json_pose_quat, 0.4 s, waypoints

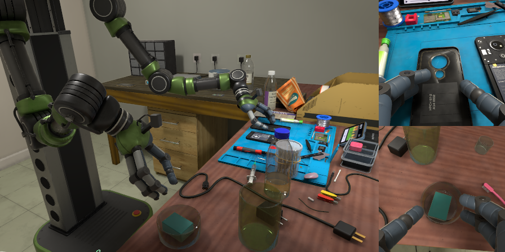R 665 -314 111, 65 -9 -75, 10 -97 20, 47, tips 0 -33 145, 12 31 147, -12 31 147. L 750 323 26, 78 -9 -62, -21 -97 -13, 45, tips 0 32 145, 12 -23 145, -12 -38 147. Camera 933 -690 420, -44 82 -37, 89 46 -4
{"right": {"position": [0.665, -0.314, 0.111], "rotation": [0.077, 0.933, 0.083, 0.343], "gripper": 0.047, "thumb": [0.000, -0.033, 0.145], "index": [0.012, 0.031, 0.147], "middle": [-0.012, 0.031, 0.147]}, "left": {"position": [0.750, 0.323, 0.026], "rotation": [0.010, -0.892, 0.125, -0.434], "gripper": 0.045, "thumb": [0.000, 0.032, 0.145], "index": [0.012, -0.023, 0.145], "middle": [-0.012, -0.038, 0.147]}}

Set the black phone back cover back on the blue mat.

{"right": {"position": [0.651, -0.310, 0.118], "rotation": [0.094, 0.910, 0.082, 0.396], "index": [0.012, 0.032, 0.146], "middle": [-0.012, 0.032, 0.146]}, "left": {"rotation": [0.010, -0.893, 0.125, -0.433], "gripper": 0.030, "thumb": [0.000, 0.027, 0.144], "middle": [-0.012, -0.028, 0.146]}}
